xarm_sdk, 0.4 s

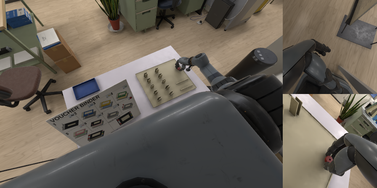R 487 -548 745, 0 -1 -100, 99 14 0, 15, tips 17 32 123, 25 64 125, 6 63 124, -13 42 57. L -86 326 582, 69 -11 -72, 56 -54 62, 96, tips 17 13 122, 29 -106 123, 6 -107 125, -18 -107 121. Base. Head -25 66. Camera 104 -25 1501, 37 -17 -91, -42 -91 0
right.set_servo_cartesian([487.2, -548.2, 745.5, 179.9, 0.6, 98.3])
right.set_gripper_position(135)
right.move_thumb(17.1, 31.6, 122.8)
right.move_index(25.0, 63.8, 124.6)
right.move_middle(5.6, 63.0, 124.0)
right.move_ring(-13.5, 42.0, 57.2)
left.set_servo_cartesian([-86.4, 325.6, 582.0, 139.0, -18.2, 61.2])
left.set_gripper_position(850)
left.move_thumb(16.9, 12.7, 121.9)
left.move_index(29.1, -106.0, 123.5)
left.move_middle(5.6, -106.9, 124.6)
left.move_ring(-18.0, -107.0, 121.0)
base.move(0.0, 0.0, 0.0)
head.move(-25.0, 66.0)

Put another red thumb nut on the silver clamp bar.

right.set_servo_cartesian([486.1, -547.3, 758.4, 179.9, 0.6, 98.5])
right.set_gripper_position(1)
right.move_thumb(19.1, 49.3, 116.7)
right.move_index(24.0, 51.5, 120.5)
right.move_middle(5.6, 55.2, 120.1)
right.move_ring(-13.3, 42.0, 57.1)
left.move_thumb(16.8, 12.6, 122.0)
left.move_index(29.1, -105.9, 123.5)
